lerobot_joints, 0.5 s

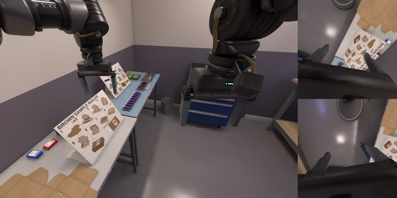R joints 164 18 -124 120 -46 56 -166, 366 -139 518, -1 0 -100, 0 100 0, 110. L joints 134 9 -133 68 -77 52 138, 603 208 466, 0 0 -100, 0 100 0, 110. Torso joints 852. Base. Head 0 32. Camera 145 1 718, 84 1 -54, 1 -100 0
{"right_j1.pos": 163.5, "right_j2.pos": 18.0, "right_j3.pos": -124.2, "right_j4.pos": 120.4, "right_j5.pos": -45.9, "right_j6.pos": 56.2, "right_j7.pos": -166.3, "right_grip.pos": 100, "left_j1.pos": 133.6, "left_j2.pos": 8.8, "left_j3.pos": -133.1, "left_j4.pos": 68.2, "left_j5.pos": -77.4, "left_j6.pos": 52.0, "left_j7.pos": 138.2, "left_grip.pos": 100, "t1.pos": 851.8, "forward.pos": 0.0, "left.pos": 0.0, "turn_left.pos": 0.0, "pan.pos": 0.4, "tilt.pos": 32.5}

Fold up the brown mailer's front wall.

{"right_j1.pos": 163.2, "right_j2.pos": 17.5, "right_j3.pos": -124.3, "right_j4.pos": 119.8, "right_j5.pos": -46.0, "right_j6.pos": 56.3, "right_j7.pos": -166.5, "right_grip.pos": 100, "left_j1.pos": 133.2, "left_j2.pos": 8.5, "left_j3.pos": -133.8, "left_j4.pos": 67.2, "left_j5.pos": -77.3, "left_j6.pos": 52.5, "left_j7.pos": 137.5, "left_grip.pos": 100, "t1.pos": 851.7, "forward.pos": 9.3, "left.pos": 0.1, "turn_left.pos": 2.6, "pan.pos": 0.4, "tilt.pos": 32.5}
